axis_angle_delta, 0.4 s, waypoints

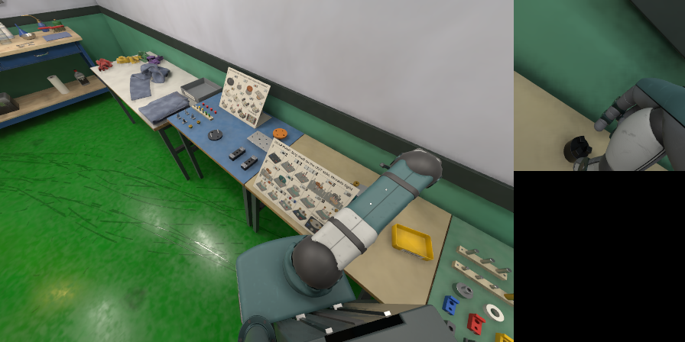R 373 -650 47, 0 0 -100, 41 -91 0, 24, tips 15 20 124, 15 75 125, 6 43 74. Base. Camera 13 158 818, 59 -12 -80, -20 -98 0

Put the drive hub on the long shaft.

position: 0.1 0.0 -2.7; rotation: -0.13 -0.30 0.94 0.2; gripper: 2.4; thumb: 0.0 0.0 0.0; index: 0.0 -0.1 0.0; middle: -0.1 0.0 0.0
base: 0.0 0.0 0.0
